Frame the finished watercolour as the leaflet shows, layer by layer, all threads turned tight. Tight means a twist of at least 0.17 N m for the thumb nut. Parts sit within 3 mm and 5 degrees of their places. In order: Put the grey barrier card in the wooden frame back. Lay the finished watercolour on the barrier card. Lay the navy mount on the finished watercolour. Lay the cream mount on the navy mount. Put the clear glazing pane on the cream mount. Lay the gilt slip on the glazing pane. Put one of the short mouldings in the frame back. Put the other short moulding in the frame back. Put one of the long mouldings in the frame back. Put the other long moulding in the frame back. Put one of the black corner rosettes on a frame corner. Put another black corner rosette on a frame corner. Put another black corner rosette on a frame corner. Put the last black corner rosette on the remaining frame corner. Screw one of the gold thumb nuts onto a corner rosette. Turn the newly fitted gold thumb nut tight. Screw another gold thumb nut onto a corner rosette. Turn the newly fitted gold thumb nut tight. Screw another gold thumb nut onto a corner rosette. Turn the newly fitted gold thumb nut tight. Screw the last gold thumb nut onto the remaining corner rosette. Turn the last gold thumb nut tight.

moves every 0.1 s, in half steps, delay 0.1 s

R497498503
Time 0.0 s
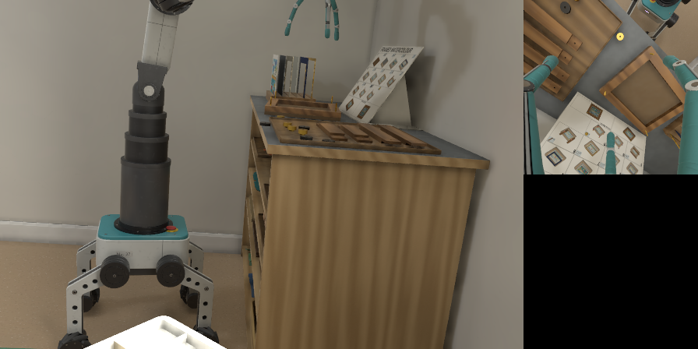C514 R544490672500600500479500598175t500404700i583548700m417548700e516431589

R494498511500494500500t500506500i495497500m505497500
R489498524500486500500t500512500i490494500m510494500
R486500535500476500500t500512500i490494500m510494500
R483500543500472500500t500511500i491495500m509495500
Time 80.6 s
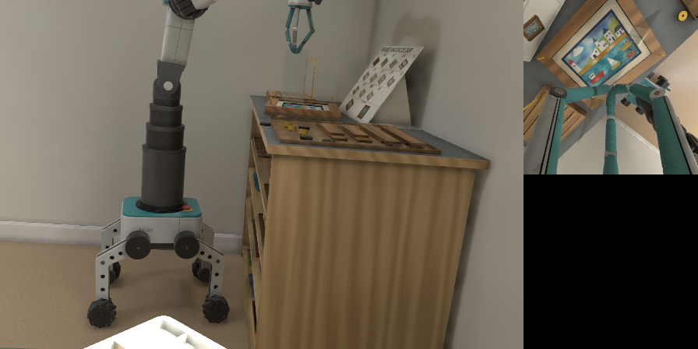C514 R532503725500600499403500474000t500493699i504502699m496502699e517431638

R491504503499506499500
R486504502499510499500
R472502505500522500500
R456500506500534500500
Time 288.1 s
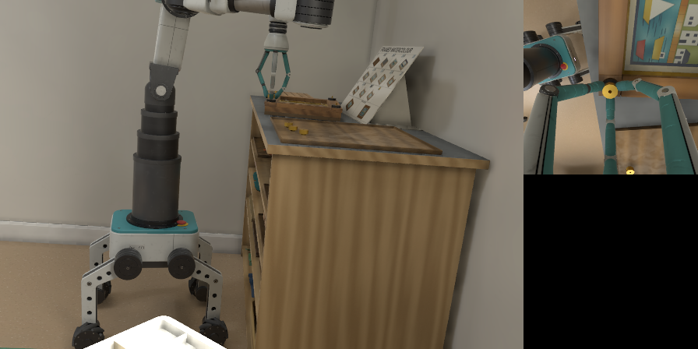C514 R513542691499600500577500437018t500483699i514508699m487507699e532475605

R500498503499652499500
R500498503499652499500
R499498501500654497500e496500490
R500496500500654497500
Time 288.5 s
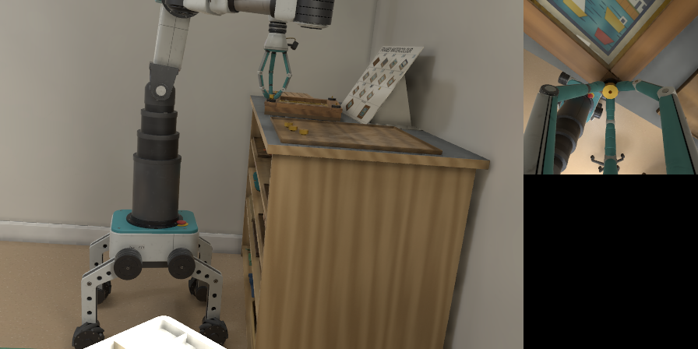C514 R513542691499600500500500400018t500483699i513508699m487507700e532475605

R500496500500654497500m517493494
R500498500500654500500
R500498500500654500500e497502494
R500496500500654500500
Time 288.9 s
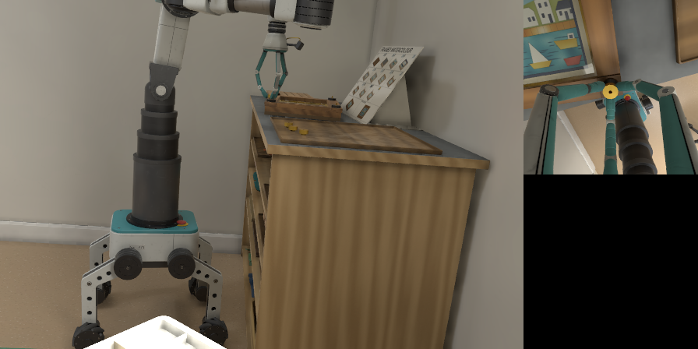C514 R513542691500600500422500437019t500483698i513508699m487507700e532476605

R500496500499654499500
R499496501500654500500
R499496501500654500500e497502494
R499496501500654500500
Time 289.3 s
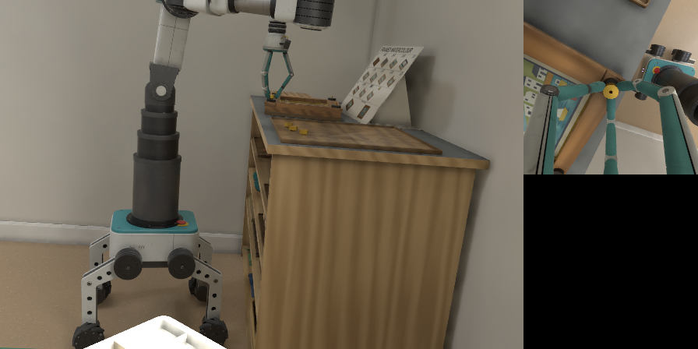C514 R513542692500600500402500521019t500484698i514509699m488508700e532476605

R499496501499654501500
R499498501499626501500
R497498500500580500500
Rt500508498i487493495m514493495
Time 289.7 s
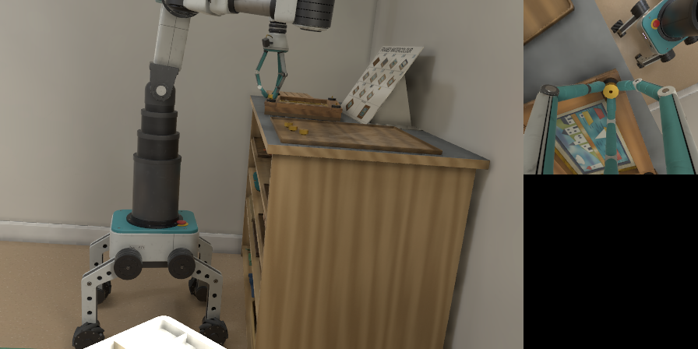C514 R514542692500600500453500588019t500484698i514508699m488508700e532477605

R496496501t500506499i489495496m512494496
Rt500507498i487494495m513494495
Rt500508498i486493495m514493495
Rt500507498i489495496m512494496
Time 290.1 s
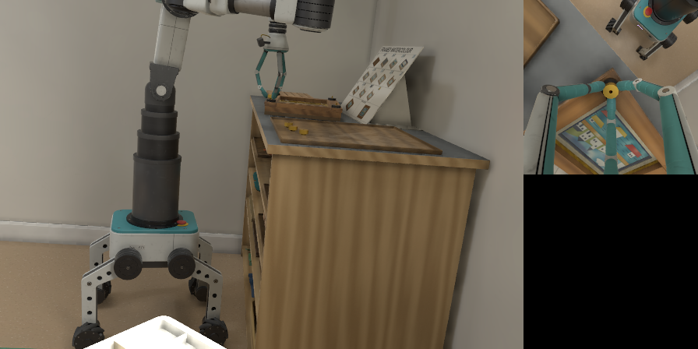C514 R513542692500600500467500594019t500483699i514508699m488508700e532477605

R496496501500496500500t500502500i496498499m504498499
R496496501500486500500t500499500i501500500m499500500
R496496501500446500500t500499500i501501500m499501500e497492494
R496496501499400499500t500498500i502501500m499501500
R496496501499366499500t500498500i502501500m499502500
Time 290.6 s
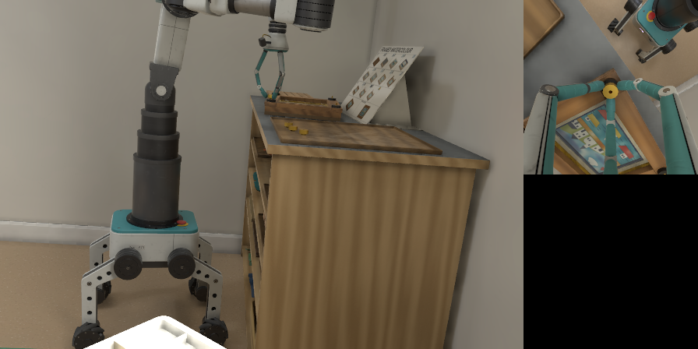C514 R513541692500600501452500588023t500482699i515509699m485509700e532477605

R496498501499352499500t500496500i503502500m498502500
R497498500500348500500t500498500m495503500
R499498499500348500500i502501500m496502499e496496493
R499498499500348500500m497501499
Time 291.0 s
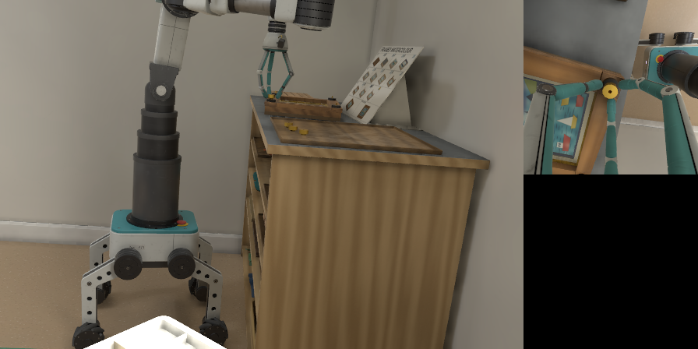C514 R513541692500600500402500522030t500478699i518511699m482511700e532476606

R499498499499348499500t500499500i501500500
R499498501500346500500m500499500
R499498501500346500500
R499498501500348500500e496496493
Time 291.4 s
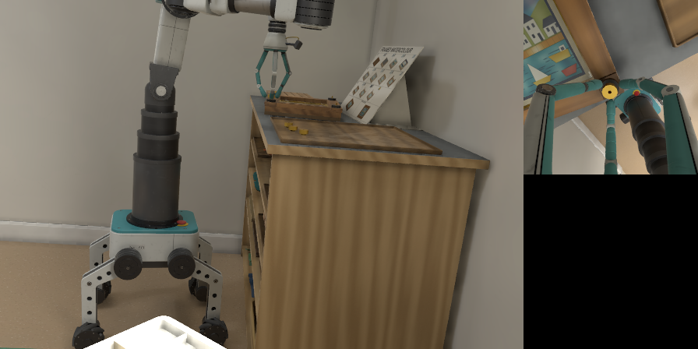C514 R513541691500600500421500438032t500478699i519511700m480512699e532475605

R500498500500348500500
R500498500500348500500
R499498501500348500500
R500498503500348500500e497496494
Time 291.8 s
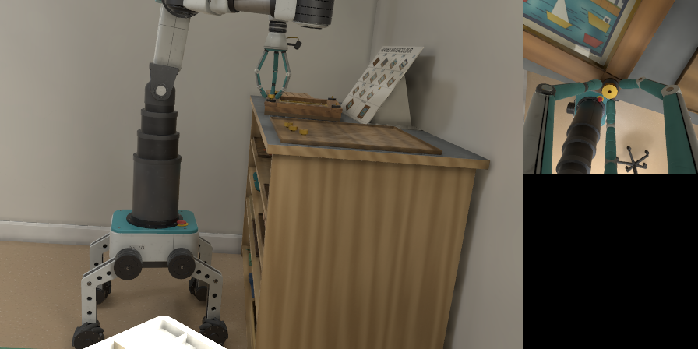C514 R513541691500600500498500400032t500477699i519511700m481511699e532475605

R500498503500348500500
R498498504500346500500
R497498503500346500500
R497498503500346500500
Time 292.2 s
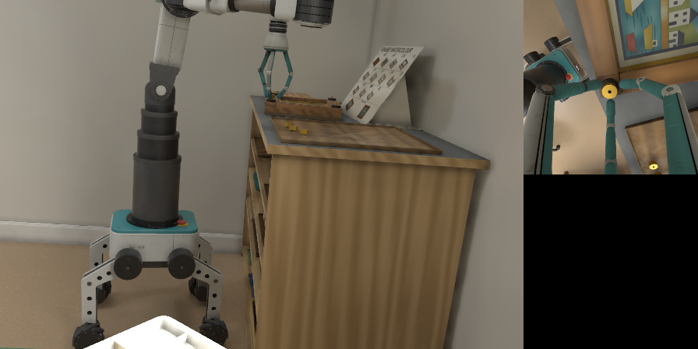C514 R514541691500600500576500435032t500477699i519511700m481511699e532474605

R497498503500348500500e499496493
R497498503500348500500
R498498504500348500500
R497498503500348500500
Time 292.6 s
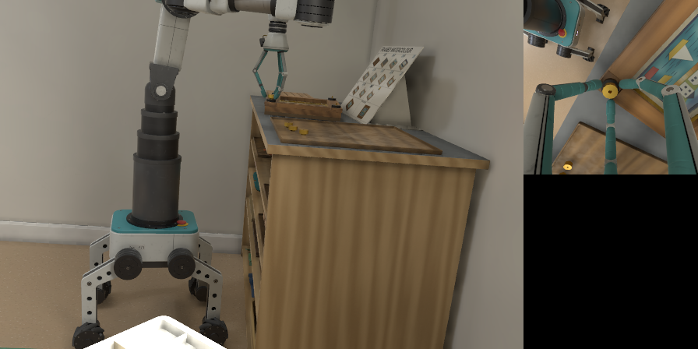C514 R514541691500600500598500518032t500477699i519511700m481511699e532474606

R497498503500348500500
R497498503500348500500e497496494
R497498503500356500500
R497498503500396500500
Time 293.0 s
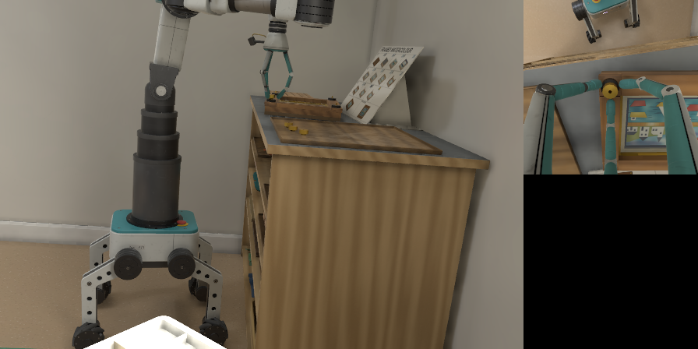C514 R513541692500600500549500587032t500477699i519511700m481511699e532474606

hold
R497498500500480500500
hold
hold
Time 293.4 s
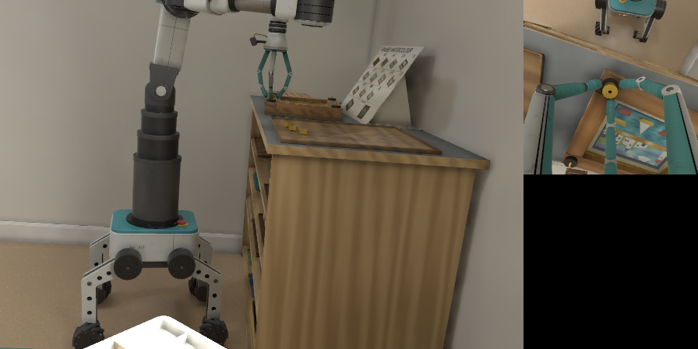C514 R513541692500600500516500599032t500477699i519511700m481511699e532474605

hold
R497498503t500505500i496497500m504498500
hold
Ri496498500m504497500
Rt500505500i495498500m504497500
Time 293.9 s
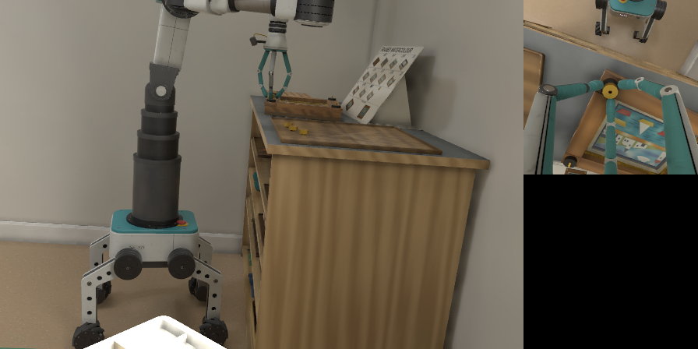C514 R513541692500600500516500599025t500481699i516509700m484510699e532474605

Rt500499500i496498500m504497500
Rt500499500i495497500m501500500
Rt500505499i495497498m506497498
Rt500511497i489494495m512494495
Ri489494495m512493495
hold
R499498501499526499500i489493496
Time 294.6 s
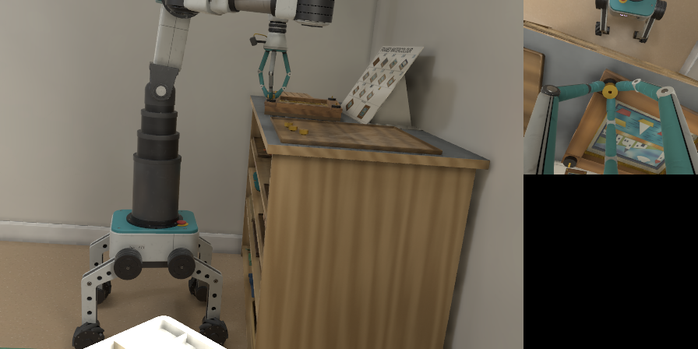C514 R513541692500600500516500599019t500483699i513508699m487508699e532474605

R499498501499574499500
R499498501500618500500i488493495m511492496
R499498501500644500500t500509497e496500493
R500498500500652500500t500510497i487493495
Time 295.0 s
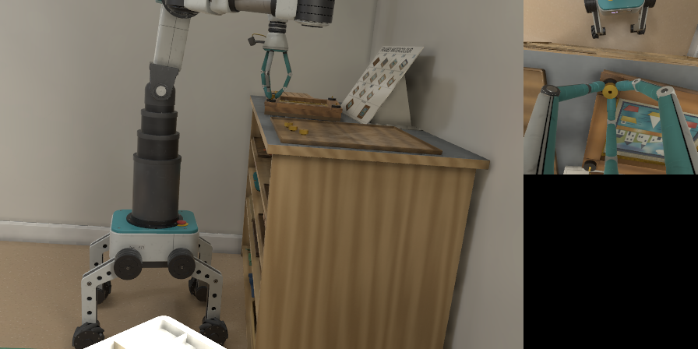C514 R513541692500600500547500589019t500483699i513507699m487509699e532474606

R500498500500654500500t500511497i486492495m513491495
R500498500500654500500t500512496i484491494m514490494
R499496499500654500500i484492494e496500490
R497496500500654500500
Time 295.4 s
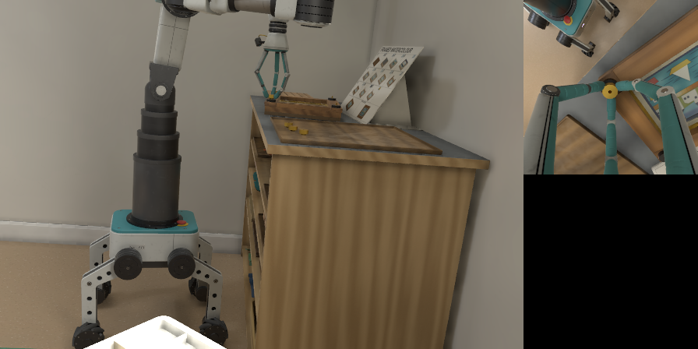C514 R514541691500600500598500520018t500483699i513507699m488508699e532474605

R497496500500652500500
R497498500500652500500
R497498500499654499500
R497496500499654499500e497498494
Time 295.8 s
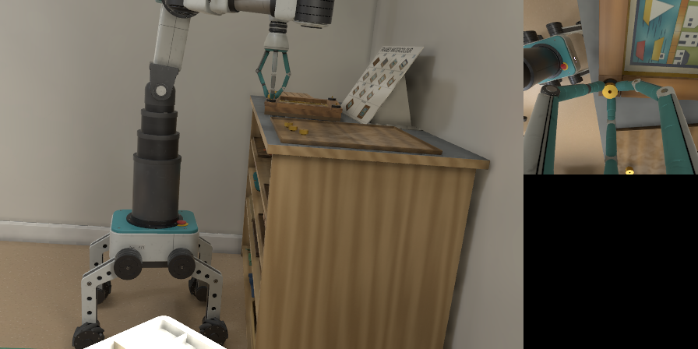C514 R513541691500600500578500437018t500483699i513507699m488508699e532475605

R496496501499654499500
R496496501500654500500
R496498501500654500500
R496496501500654500500e497500494
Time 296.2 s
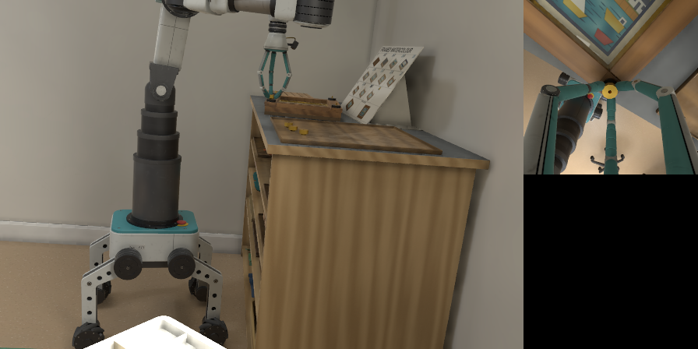C514 R513541691500600500500500400018t500483699i513507699m488508699e532475605

R496496501499652499500
R497496503499652499500t500513496m513489494
R497496503500654500500
R497496503500654500500
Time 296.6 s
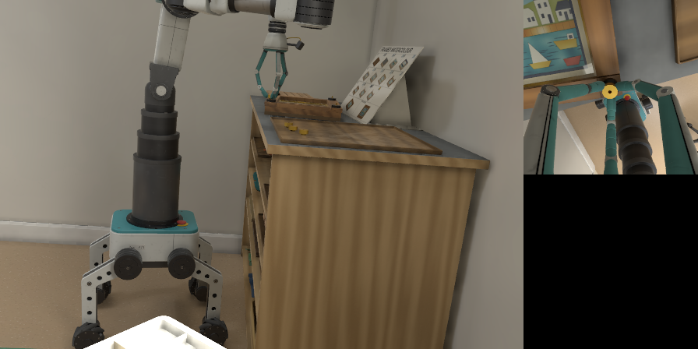C514 R513541691500600500422500437018t500483699i513508699m487508699e532475605

R497496503500654500500e497500494
R497496503499654499500
R498496504500654500500
R498496504500654500500
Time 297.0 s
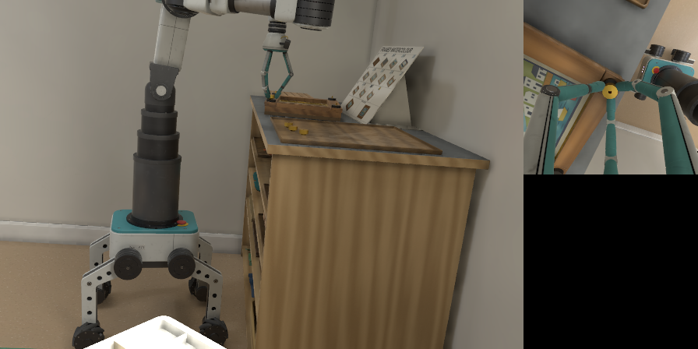C514 R513541691500600500402500521018t500484699i512508699m487508699e532476605

R500496503500654500500e497502494
R499496501500626500500
R499496501500580500500
hold
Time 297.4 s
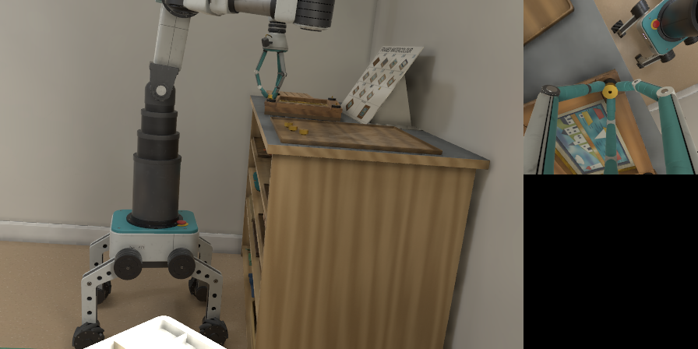C514 R513541692500600500453500588018t500484699i513508699m487508699e532476606

hold
hold
hold
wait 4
R499496501500496500500t500506498i493496497m507495497
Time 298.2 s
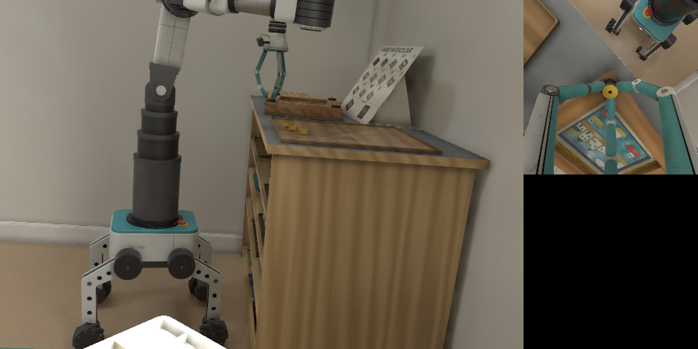C514 R513542692500600500466500594018t500484699i512508699m487508699e532476606

R499496501500486500500t500499500i500500501m500500501
R499496501499446499500i501500500m499500500
R497496500499400499500t500498500i501500500m499501500
R497496500499366499500t500498500i501500499m498501499
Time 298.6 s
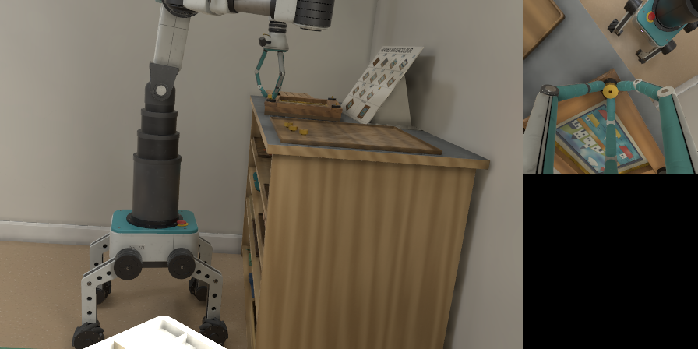C514 R513541692500600500452500588022t500482699i514510700m486509700e532476605

R497498500500352500500t500497500i502500500e497496491
R497498500500348500500t500497500i503501500m497502500
R497498500500348500500t500499500
R497498500500348500500t500499500i503501500m498501500
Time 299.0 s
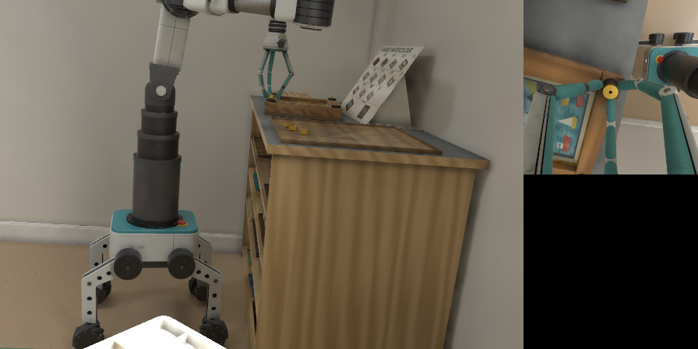C514 R513541691500600500402500522028t500478699i517510700m483510699e532476605

R497498500500348500500e496496493
R499498501500348500500m499500500
R500498500500348500500
R500498500500348500500
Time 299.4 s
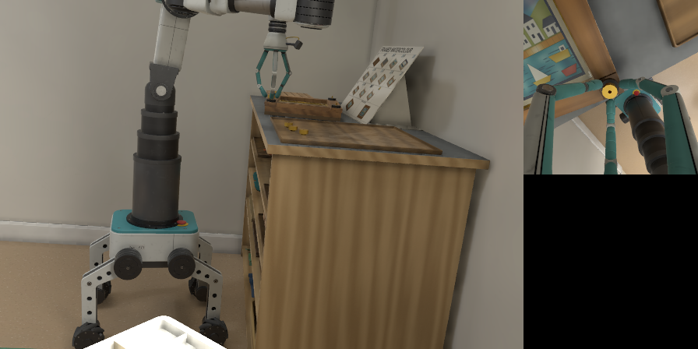C514 R513541691500600500421500439031t500478699i519511700m482511699e532475605

R500498500500348500500
R499498501500348500500e497494491
R500498503500348500500
R500498503501348499500
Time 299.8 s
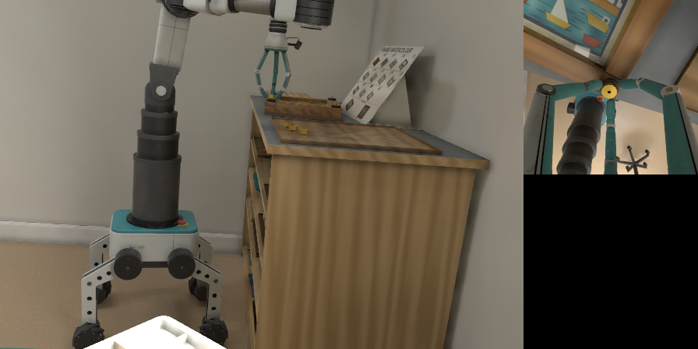C514 R513541691500600500497500400031t500478699i519511700m481511699e532475605

R500498503500348500500
R499498501500348500500
R497498503500348500500e499496496
R497498503500348500500
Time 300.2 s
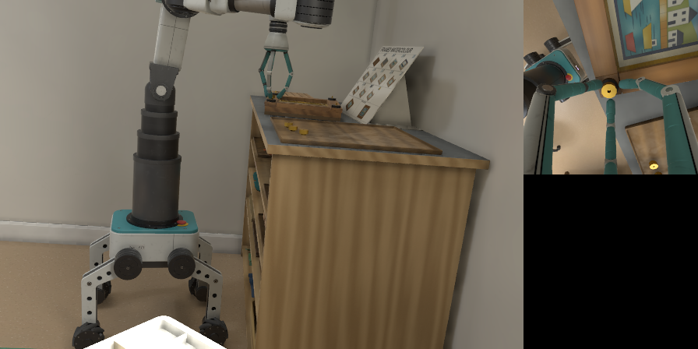C514 R514541691500600500575500434031t500478699i519511700m481511699e532475605

R497498503500348500500
R498498504500348500500
R498498504500348500500
R497498503500348500500e497496494
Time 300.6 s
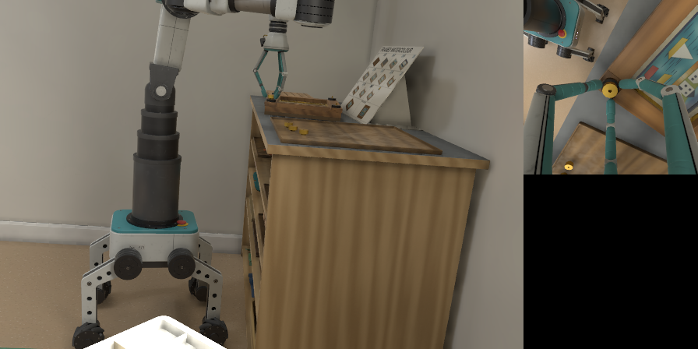C514 R514541691500600500599500517031t500478699i519511700m481511699e532474605

R497498503500348500500
R494498503500348500500
R496498504500356500500
R497498503500398500500
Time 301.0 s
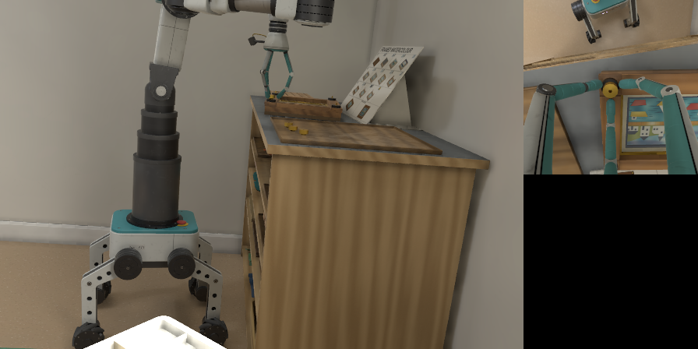C514 R513541692500600500550500587031t500478699i519511700m481511699e532474605

R499498501500444500500
hold
hold
hold
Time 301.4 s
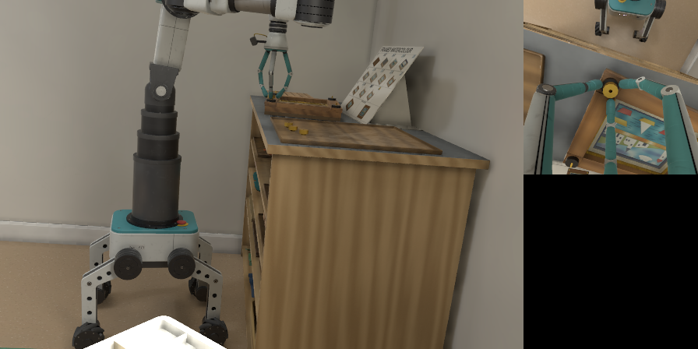C514 R514541692500600500517500598031t500478699i519511700m481511699e532474605

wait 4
R497500503
hold
hold
Rt500505500i495497499m504498500
hold
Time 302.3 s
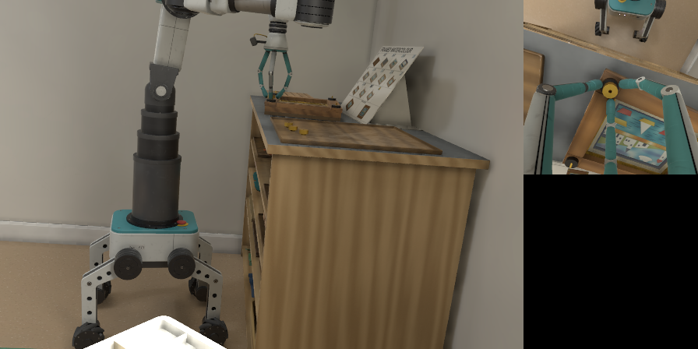C514 R513541692500600500517500598031t500478699i519511700m481511699e532474605

Ri495497500m504498500
Rt500499500i496498500m504498500
Ri501500500m504498500
Rm504498500
Rt500504499i495497498m503498499
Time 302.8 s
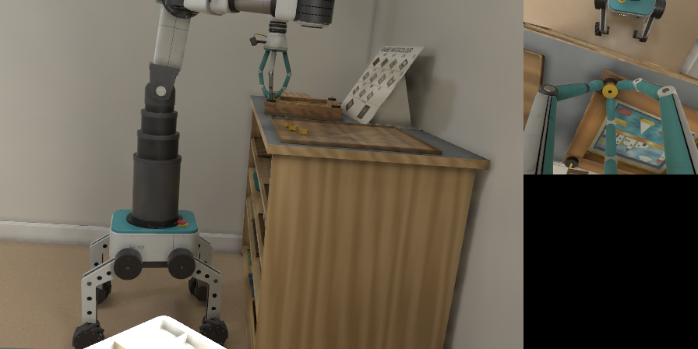C514 R514541692500600500518500598023t500480700i516509700m487508700e532474605

Rt500509498i489494497m508495497
Rt500507498i491495497m506496497
Rt500507498i491495497m508495497
R499498501499526499500t500508498i489494497m510494496
R499498501499574499500i489493496m511494496e497496494
R499498501500618500500
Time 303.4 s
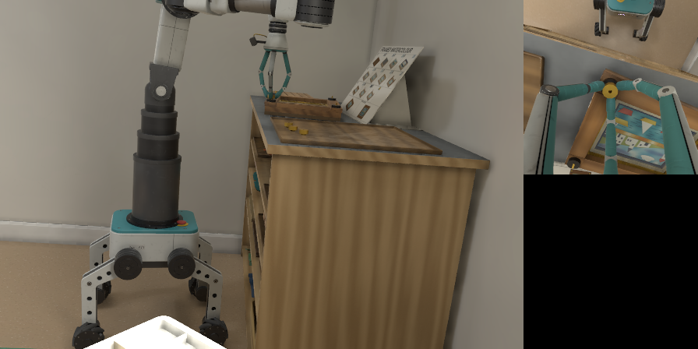C514 R513542692500600500524500597019t500482699i514508699m488508699e532474606

R499498501500644500500i488494496m509493496
R497498500500650500500t500508497
R497498500500652500500t500509497i486494496m510492496e497500491
R497496500500652500500t500511497i485493495m511491495
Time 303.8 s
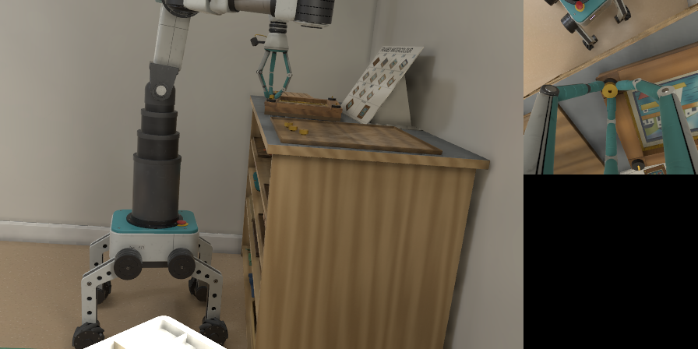C514 R514542692500600500587500550019t500482699i514508699m488508699e532475606

R497496500500654500500t500512496i483492494m513490494
R497496500500654500500
R497498500500654500500
R497498500499652499500e497500494
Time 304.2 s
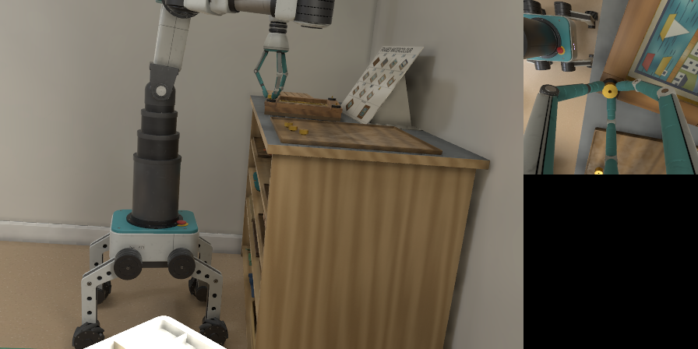C514 R514542691500600500593500464018t500483699i513508699m488508699e532475605

R499496501499652499500
R499496501499652499500
R499496501500654500500
R496496501501654499500e496502490
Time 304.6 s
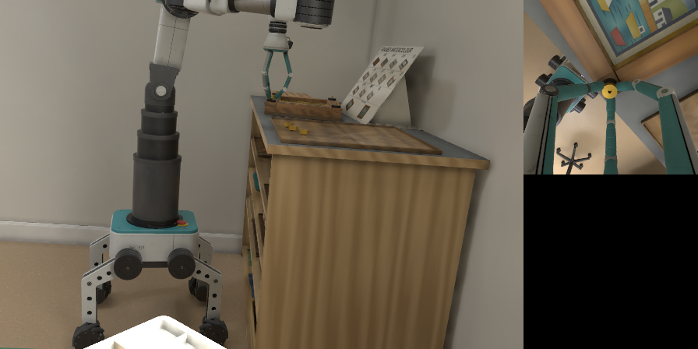C514 R513542691500600500532500405018t500483699i513508699m488508699e532475605

R496496501500654500500
R497496503499652499500
R497496503500652500500
R497496503499652499500e499500496
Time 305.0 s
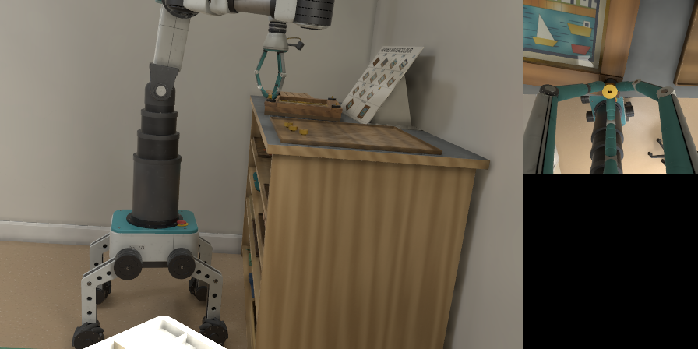C514 R513542691500600500447500415018t500483699i512508699m488508699e532476605

R497496503500654500500
R497496503500654500500t500511497i485490494m514489494
R499496501500654500500
R499496501499652499500e499500496
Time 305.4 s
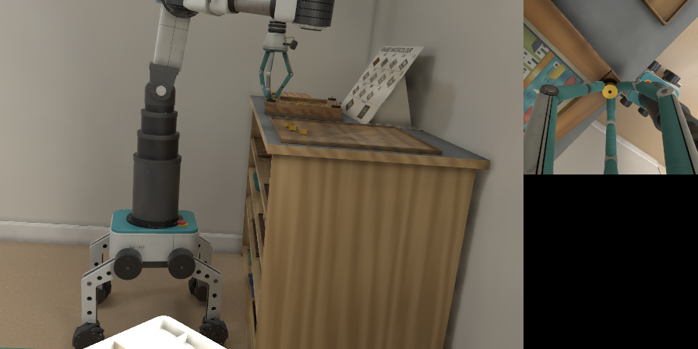C514 R513542691500600500401500488018t500483699i513508699m488508699e532476605

R500496503499652499500
R500496503500654500500
R500496503500654500500
R499496501500628500500e497500494
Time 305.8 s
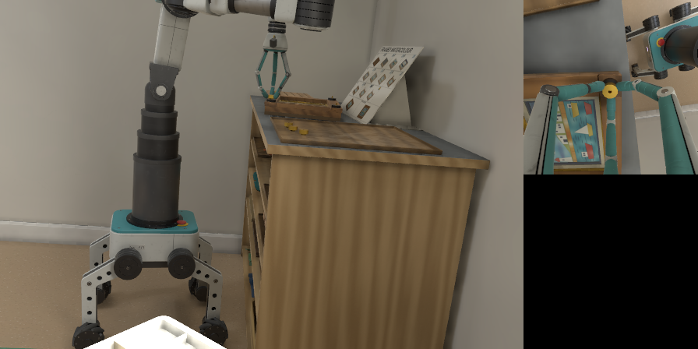C514 R513542692500600500428500569018t500483699i513508699m488508699e532476606

R499496501500580500500
hold
hold
Rt499507498i489494496m509492496
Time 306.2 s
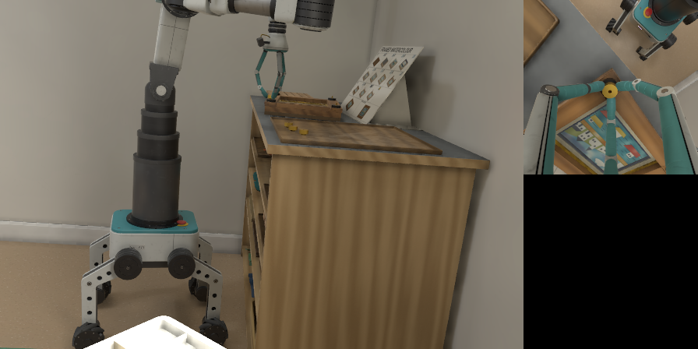C514 R513542692500600500466500594018t500483699i513508699m488508699e532477606

Rt499508498i488493495m510491496
Rt500507498i490494496m508493497
R497498500500496500500t500503499i496498499m503497499
R497498500499486499500t500499500i501500500m499500500
R497498500499444499500i501500500m499500500
R497498500499398499500t500498500i501500500m499501500
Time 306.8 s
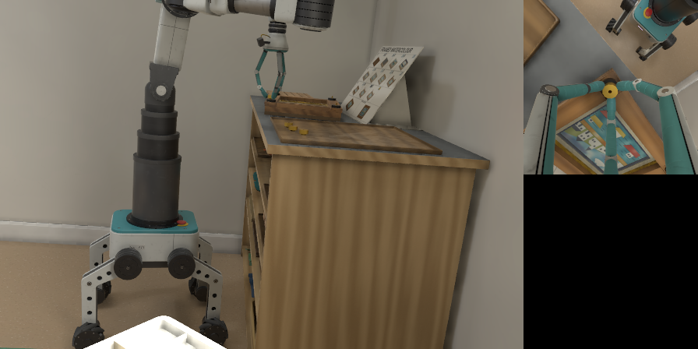C514 R513542692500600500464500593021t500482699i514509700m487509700e532476605

R497498500500364500500t500497500i502501500m499501500
R497498500499350501500t500496500i503502500m498502500
R497498500499346501500t500499500m498502499e499494493
R497498500500346500500
